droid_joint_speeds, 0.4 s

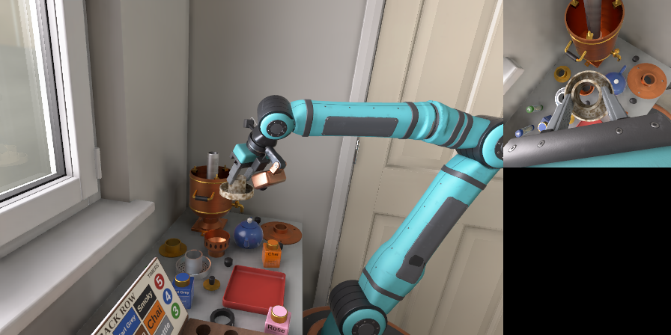R joints -38 -29 121 -26 69 -123, 414 164 271, 51 -12 -85, -23 -97 0, 50. Camera -66 806 558, 54 -79 -30, -81 -58 8

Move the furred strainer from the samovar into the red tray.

[-0.56, -0.15, 0.34, -0.09, -0.07, 0.27, 0.64]
